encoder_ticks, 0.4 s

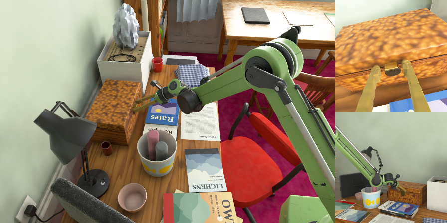R joints 49 54 140 47 55 -62, 776 -621 141, 82 -5 -57, -6 -100 0, 48. Torso joints 291. Camera 536 238 1006, 7 -69 -72, -100 -10 0
2610,2659,3638,2579,2671,1347,48,291

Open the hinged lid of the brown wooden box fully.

2610,2659,3638,2579,2671,1348,24,291
